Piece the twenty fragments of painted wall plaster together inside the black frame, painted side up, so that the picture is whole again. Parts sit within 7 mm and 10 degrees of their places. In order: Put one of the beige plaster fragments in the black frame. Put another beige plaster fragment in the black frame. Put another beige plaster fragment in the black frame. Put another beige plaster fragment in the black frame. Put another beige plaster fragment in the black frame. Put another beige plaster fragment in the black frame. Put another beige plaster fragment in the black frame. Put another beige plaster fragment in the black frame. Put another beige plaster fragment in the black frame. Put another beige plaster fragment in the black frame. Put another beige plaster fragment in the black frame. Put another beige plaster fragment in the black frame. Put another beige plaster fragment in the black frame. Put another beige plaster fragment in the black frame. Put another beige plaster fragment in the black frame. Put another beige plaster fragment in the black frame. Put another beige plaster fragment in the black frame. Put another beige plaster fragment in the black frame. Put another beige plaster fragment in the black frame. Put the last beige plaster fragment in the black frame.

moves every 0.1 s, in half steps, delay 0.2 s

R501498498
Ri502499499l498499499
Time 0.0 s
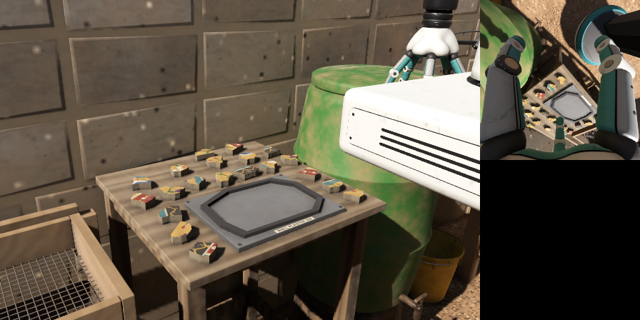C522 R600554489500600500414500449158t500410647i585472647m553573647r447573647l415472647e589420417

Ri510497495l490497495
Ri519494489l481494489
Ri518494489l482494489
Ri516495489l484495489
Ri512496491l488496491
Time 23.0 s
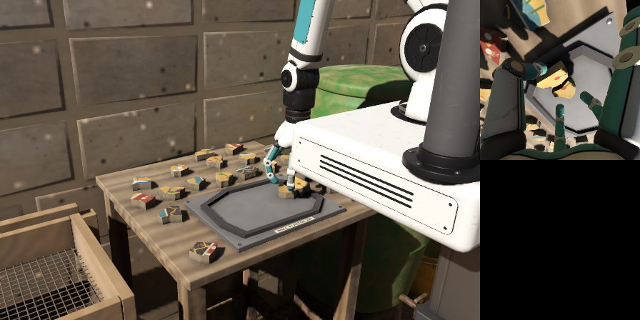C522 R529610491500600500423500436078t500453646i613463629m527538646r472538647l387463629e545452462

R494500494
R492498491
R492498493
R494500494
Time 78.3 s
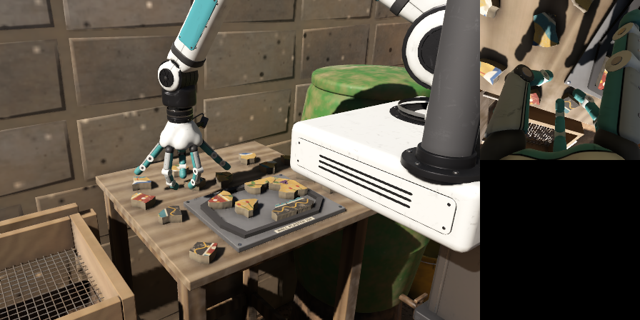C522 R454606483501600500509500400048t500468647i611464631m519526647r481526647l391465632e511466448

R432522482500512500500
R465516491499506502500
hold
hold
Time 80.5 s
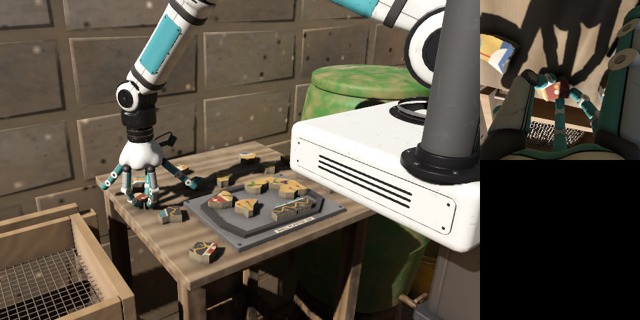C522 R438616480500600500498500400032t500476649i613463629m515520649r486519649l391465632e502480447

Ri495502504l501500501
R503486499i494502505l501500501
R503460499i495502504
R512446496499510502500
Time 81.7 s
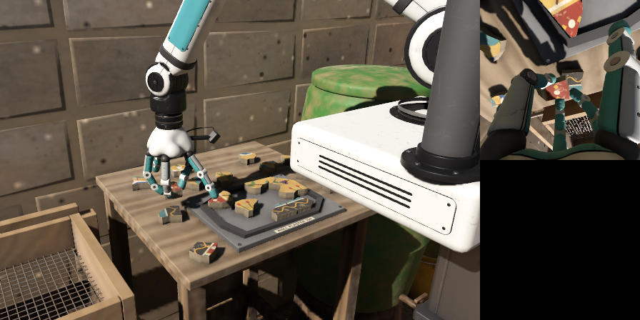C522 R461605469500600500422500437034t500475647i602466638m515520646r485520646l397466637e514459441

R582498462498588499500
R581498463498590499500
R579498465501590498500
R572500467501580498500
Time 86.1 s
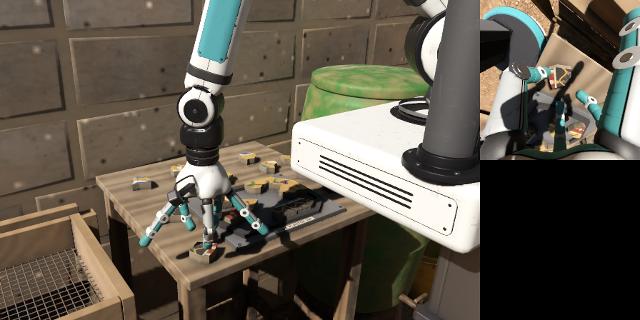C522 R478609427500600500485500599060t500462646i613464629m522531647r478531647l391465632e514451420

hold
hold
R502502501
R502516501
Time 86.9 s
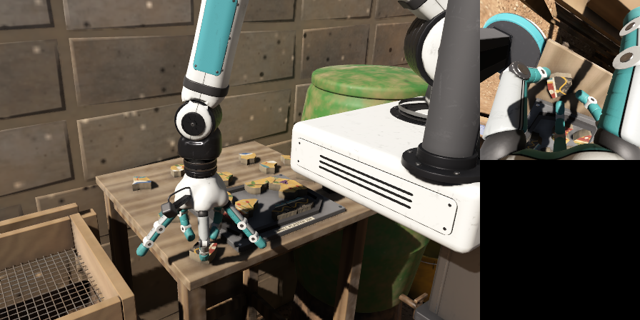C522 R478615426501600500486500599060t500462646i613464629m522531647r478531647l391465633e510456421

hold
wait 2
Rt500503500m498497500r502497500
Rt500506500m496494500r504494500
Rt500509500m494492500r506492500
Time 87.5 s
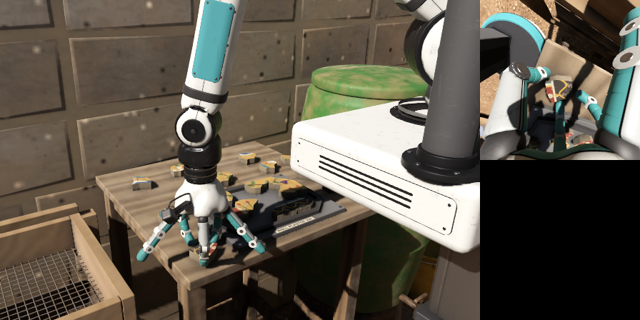C522 R477616427500600500486500599059t500462646i613464629m522530647r478530647l391465633e509457421

Rt500511500m493491500r507491500
Rt500511500m493490500r507491500
Rt500501499i499500501m499499499r501498499l497499497
Rt500502497i497501503m499498497r501498497l499500499
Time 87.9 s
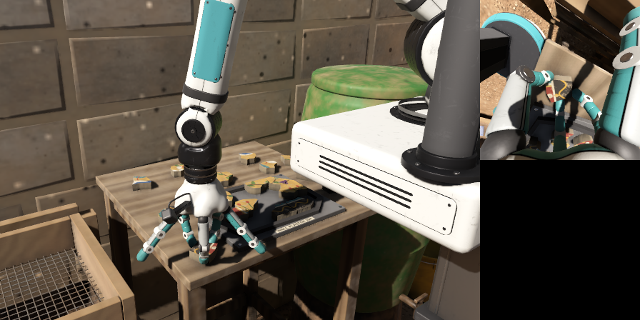C522 R477616427500600500486500599044t500470648i613464629m517524648r483524648l391465633e509457421

Ri496501504l501500500
Ri494502505m499499498l501500501
Rt500503499i494502505
R502484501i495501504l499500499
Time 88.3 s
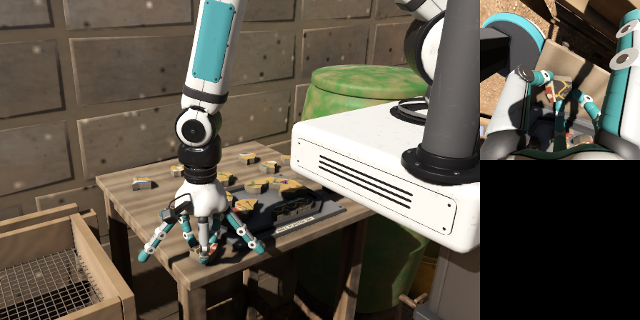C522 R477616427500600500486500599045t500469646i609465633m517524646r482525646l394466635e509457421

R502460501i495501504
R508446502499488502500
R514450509499466502500i498501501m499499500l502501502
R520466517500442500500l503501502
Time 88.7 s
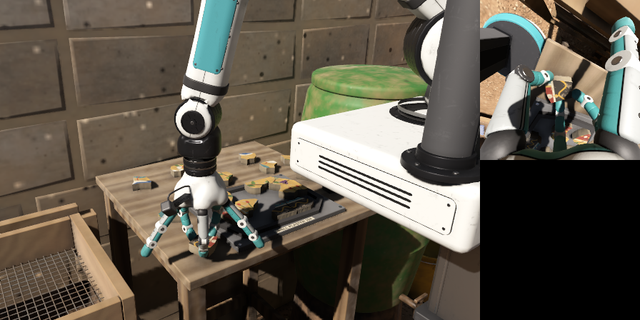C522 R478610427500600500483500598045t500469646i603466637m518524646r482525646l393466635e514452420

R525484525501422498500
R531496529501410498500i499500500r501497499l501500500
R530498531500404500500l502500501
R531498529500404500500
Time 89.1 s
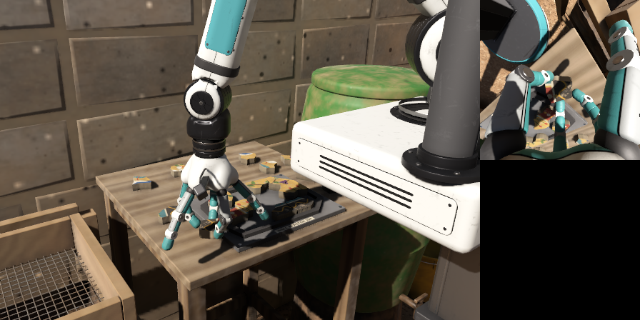C522 R483605432500600500434500575045t500469646i602467638m518524646r482525646l396467637e519448423

R531498529500406500500
R531498527500408500500
R529498528500410500500
R529498528502410501500
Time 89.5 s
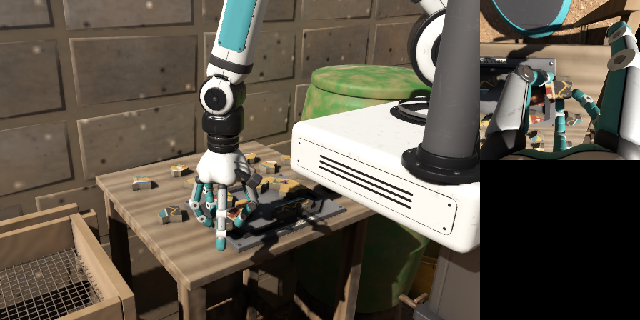C522 R489605438500600499401500515045t500469646i601467638m518524646r482525646l398467638e522447427

R531498527502408501500
R531498527500408500500
R529498528500408500500
R529500526500412500500
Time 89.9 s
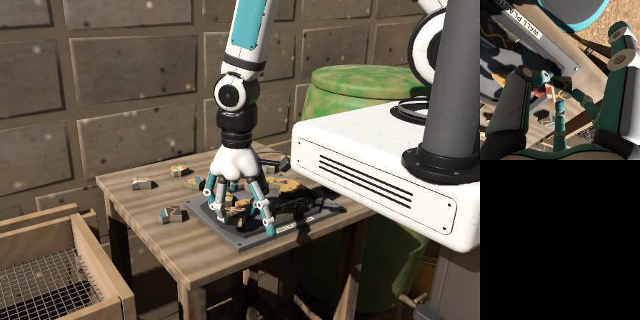C522 R495605444500600500414500449045t500469646i601467638m518524646r482525646l398467638e525446431

R525504521502426501500
R518504516502446501500
R510502509501472498500
R506500502
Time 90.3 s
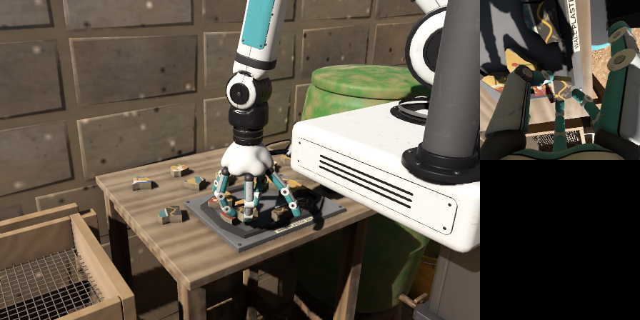C522 R500606449500600500453500411045t500469646i601467638m518524646r482525646l398467638e526446435

hold
hold
R504502499501496503500
R506508500501492503500
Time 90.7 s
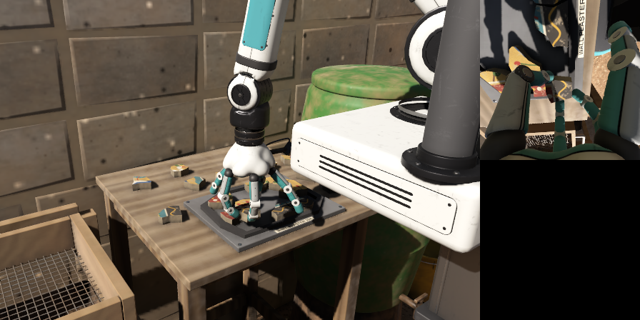C522 R500606449501600500457500410045t500469646i601467638m518524646r482525646l398467638e526446435

R506512500
R503512499
R500508500
R500508500
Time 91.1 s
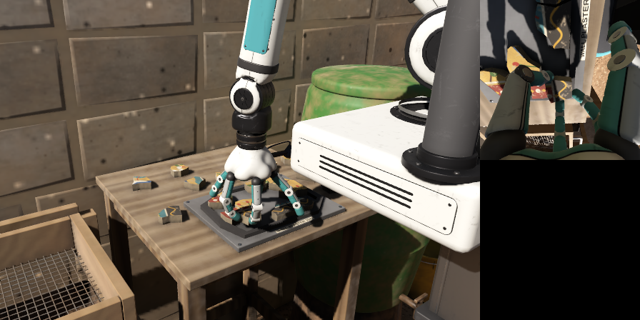C522 R501609449500600500460500408045t500469646i601467638m518524646r482525646l398467638e524448436

R502512501
R502516501
R502510501
R503502499500500500500
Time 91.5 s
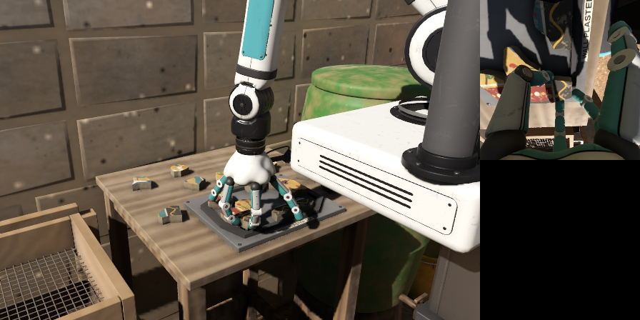C522 R500612449500600500460500408045t500469646i601467638m518524646r482525646l398467638e522450438

hold
hold
R502500501t500502499r501498499
Rt500501500m499500500r500499500
Rt500499500m500501500r500501500
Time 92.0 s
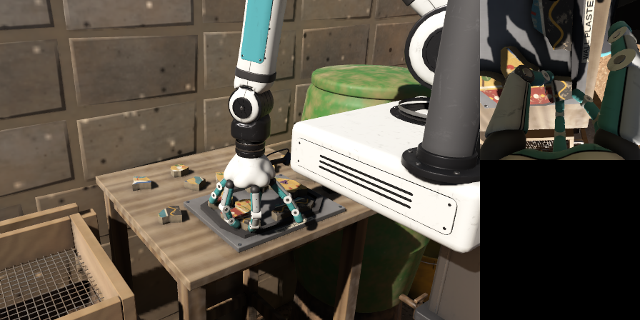C522 R500612449500600500460500408045t500469646i601467638m518524646r482524646l398467638e521451438

Rm501501500r500501500
R503496499t500499500r499501500
R503492499t500499500m501501500r499501500
R503480499t500498500m501502500r499501500
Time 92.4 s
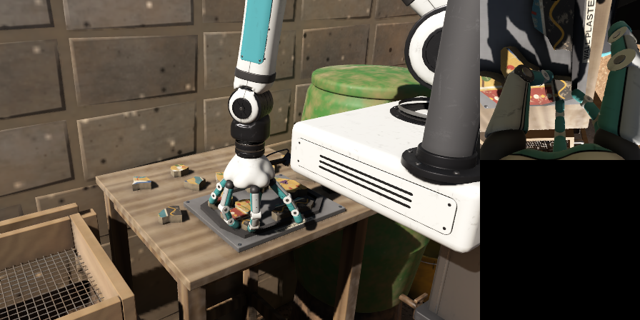C522 R500613449500600500460500408047t500468646i601467638m518525646r481526646l398467638e521451438

R499470502t500499500i503499498m502502500r499501500l497499498
R482468517500502500500t500499500i507498495r499501500l493498495
R459474535500506500500i509497493m501501500l492498494
R435486552498508499500i508498494l493498494
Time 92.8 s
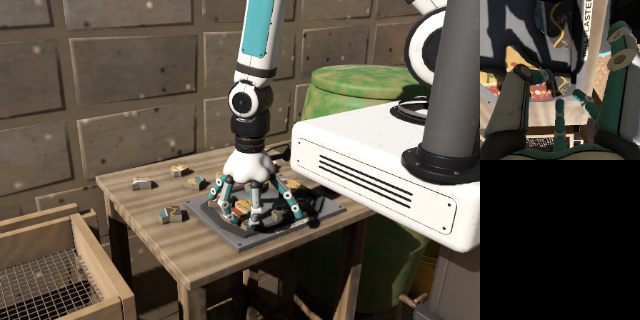C522 R500608450500600500460500408050t500466646i602467637m519527646r480527647l397466637e525447436

R419496566500510500500
R411498572500512500500i503499498l497499497
R411498572500512500500i502499498
R412498570500512500500
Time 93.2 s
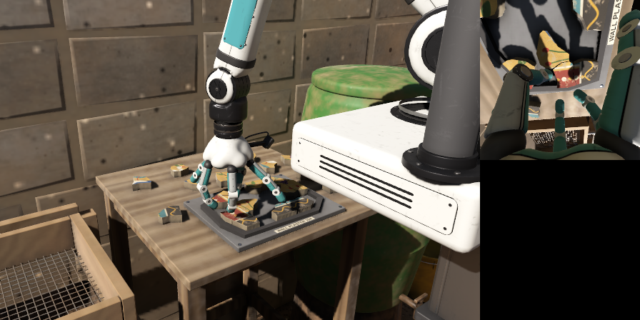C522 R484606462500600500454500411052t500466646i611464630m520527646r480527647l389464631e521452441

R412498570501510503500
R412498570501510503500
R412498570502512501500
R412498570502512501500
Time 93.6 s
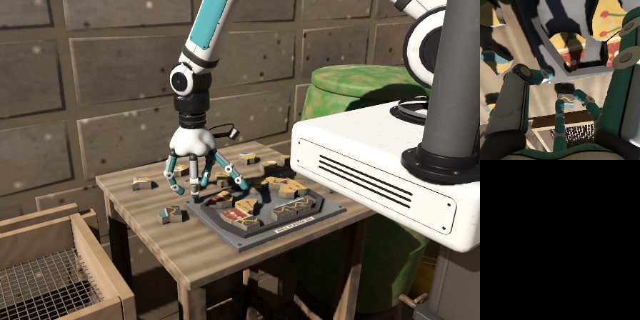C522 R464606478500600500447500415052t500466646i612463629m520527646r480527647l388464629e514462447

R411498572501512503500
R411498572499512502500
R414498569499510502500
R429510557501508503500
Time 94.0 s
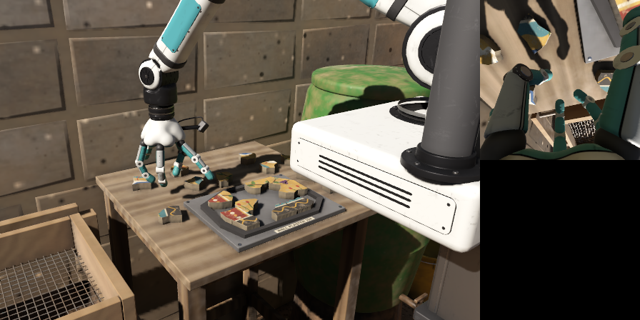C522 R445606494501600500439500421052t500466646i613463629m520527646r480527647l388464629e507477453

R448520542501506503500
R472514522
R491502508
hold
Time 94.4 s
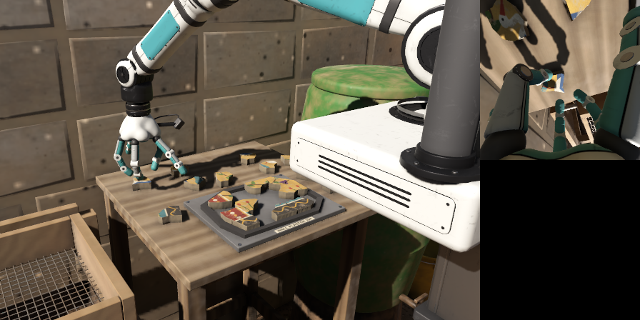C522 R431609505501600499435500424052t500466646i613463629m520527646r480527647l388464629e502492457

R504498499502500501500
hold
hold
R503516499
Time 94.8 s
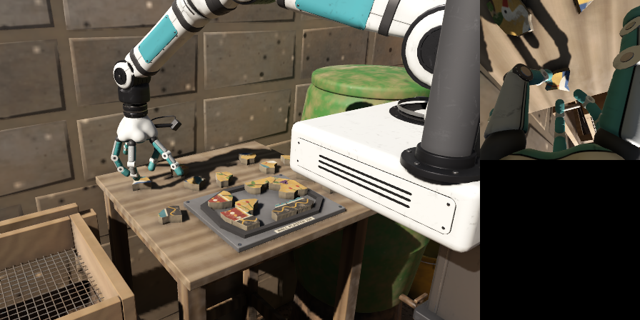C522 R430609505500600500435500424052t500466646i613463629m520527646r480527647l388464629e502492457

R503532499
R503532499
R502518501
hold
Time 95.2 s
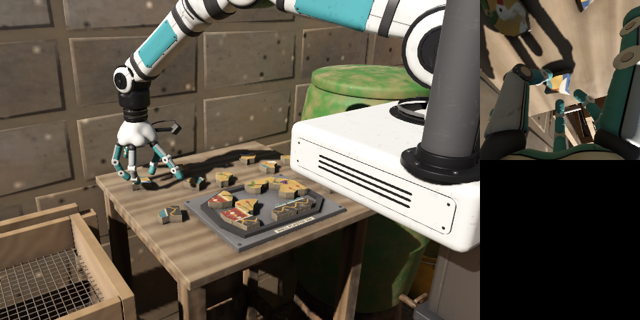C522 R430614505501600500435500424052t500466646i613463629m520527646r480527647l388464629e501496458

hold
R503498499
hold
Rt500501500m499499500r501499500
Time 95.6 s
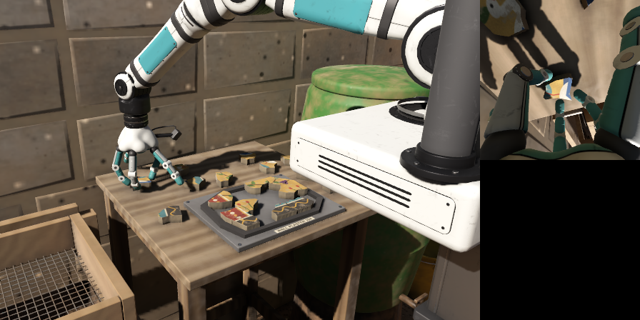C522 R430616506500600500435500424052t500466646i613463629m520527646r480527647l388464629e501497458

Rt500505500m497496500r503496500
Rt500508500m495493500r505493500
Rt500511500m494491500r507491500
Rt500511500m493491500r507491500
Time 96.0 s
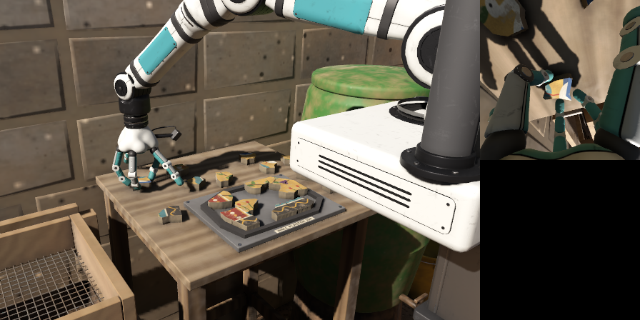C522 R430616505500600500435500424044t500471647i613463629m518524647r482524647l388464629e501497458

Rt500505500m496495500r504495500
Rt500503497i498501502m498498497r502498497l502501502
Ri497501503m498499497l505501504
Rt500503497i496501504l506502505
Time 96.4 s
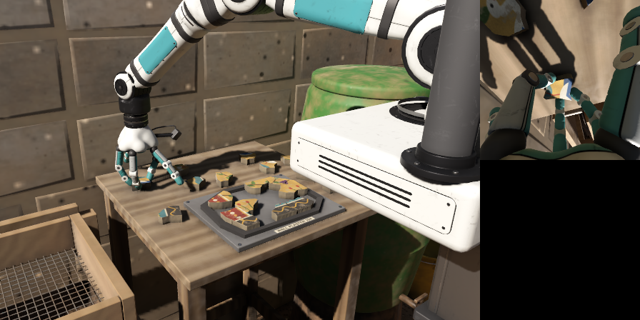C522 R430616505500600500435500424036t500474648i612463629m515520648r484521648l388464629e501497458

Ri495502504l506502505
R504492499i494502505
R502470501i494502505l504501503
R506450500500504500500i495501504l504501503
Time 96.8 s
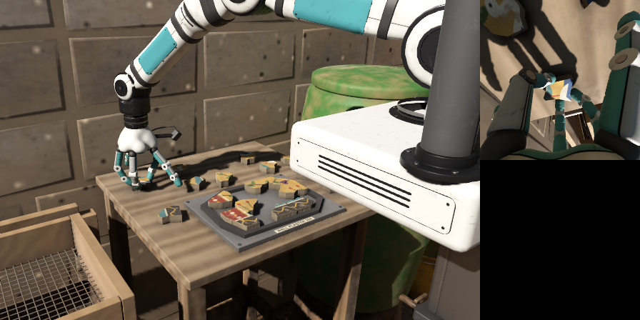C522 R430616505500600500435500424037t500474646i607465634m516521647r484521646l394466635e501497458

R526446492500522500500
R548456482500542500500
R571474475500564500500
R590490469500580500500
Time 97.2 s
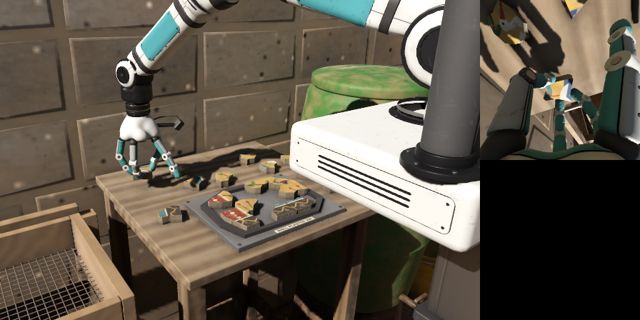C522 R435606504500600500423500436037t500474646i602466638m516521647r484521646l398467638e505485456

R597498467500588500500
R597498467500588500500
R597498467498588499500
R598498465498590499500
